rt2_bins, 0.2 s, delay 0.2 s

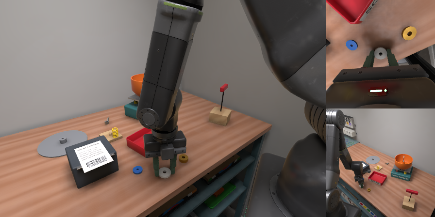R 398 17 18, 0 0 -100, -71 -70 1, 36. Base. Camera 183 348 402, 50 -76 -42, -83 -56 0

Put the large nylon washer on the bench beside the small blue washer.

0 128 128 128 128 128 128 129 128 128 128
